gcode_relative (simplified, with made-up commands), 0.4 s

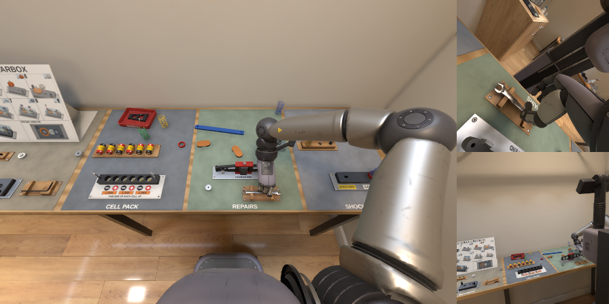R 360 -126 58, -3 0 -100, -100 2 3, 9, tips 15 24 90, 15 55 92, 5 37 62, -8 34 55. Base. Head 0 56. Camera 122 -2 620, 56 0 -83, 0 -100 0

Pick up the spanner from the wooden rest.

G91 G1 X0.0 Y-0.6 Z-0.5 A0.2 B-0.1 C-0.2 S8.9
